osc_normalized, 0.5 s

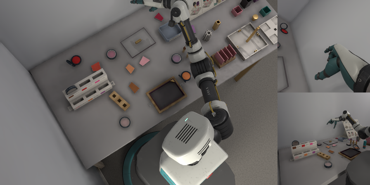R 683 -360 203, 52 14 -84, 64 59 50, 64, tips 15 -7 124, 15 100 125, 6 44 75, -10 40 66, -21 39 60. Base. Camera 99 211 1485, 20 -20 -96, -66 -75 3

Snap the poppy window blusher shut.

[0.132, 0.351, -0.504, -0.285, -0.241, 0.407, -0.34, 0.000, 0.000, 0.000, 0.000, 0.000, 0.000, 0.000, 0.000, 0.000, 0.000, 0.000, 0.000, 0.000, 0.000, 0.000, 0.000, 0.000, 0.000]
